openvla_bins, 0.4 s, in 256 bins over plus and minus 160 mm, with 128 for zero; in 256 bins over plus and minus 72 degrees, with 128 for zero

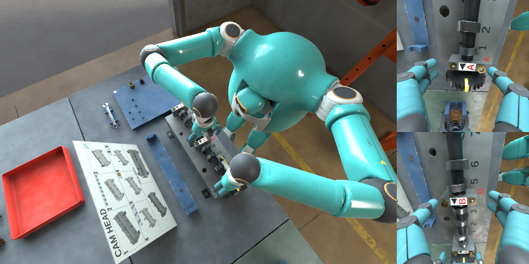R 23 21 715, 1 41 91, 85 -49 20, 94, tips 0 -56 145, 12 55 146, -12 56 147. L 114 185 641, 1 42 91, 85 -49 21, 95, tips 0 56 145, 12 -56 146, -12 -55 147. Base. Camera 822, -1 -41 -91

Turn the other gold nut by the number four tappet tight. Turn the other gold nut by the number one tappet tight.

141 122 131 128 128 128 191 128 128 128 128 128 128 128 128 128 115 135 125 128 128 128 193 128 129 128 128 128 128 128 128 128 128 128 128
